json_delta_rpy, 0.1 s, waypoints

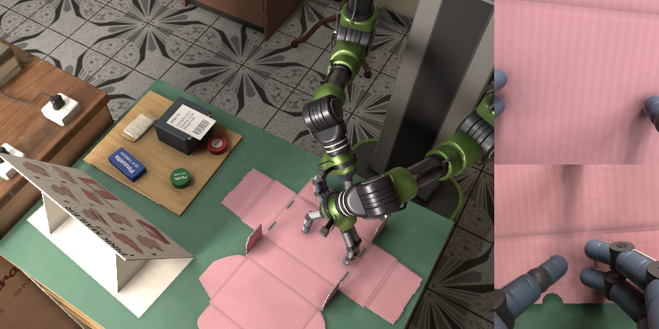R 445 -29 833, 33 10 -94, 2 -99 -10, 11, tips 0 -16 145, 12 15 146, -12 9 144. L 546 32 819, 27 2 -96, 1 -100 -2, 110, tips 0 63 145, 12 -62 147, -12 -65 145. Base. Camera 1061 254 1989, -41 -37 -83, -63 78 -4

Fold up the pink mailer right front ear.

{"right": {"position": {"x": 4.8, "y": -22.0, "z": 38.3}, "rotation": {"roll": 12.4, "pitch": 1.3, "yaw": 2.5}, "grip": 0.22, "thumb": {"thumb_x": 0.0, "thumb_y": -0.2, "thumb_z": 0.1}, "index": {"index_x": 0.0, "index_y": -0.1, "index_z": 0.5}, "middle": {"middle_x": 0.0, "middle_y": 34.5, "middle_z": 6.1}}, "left": {"position": {"x": -2.0, "y": 1.1, "z": -15.2}, "rotation": {"roll": 0.0, "pitch": 0.6, "yaw": -0.1}, "grip": 0.85, "thumb": {"thumb_x": 0.0, "thumb_y": -1.4, "thumb_z": 1.3}, "index": {"index_x": 0.0, "index_y": 0.1, "index_z": 0.1}, "middle": {"middle_x": 0.0, "middle_y": 2.5, "middle_z": 1.6}}, "base": {"forward": 0.1, "left": 0.0, "turn_left": 0.0}}
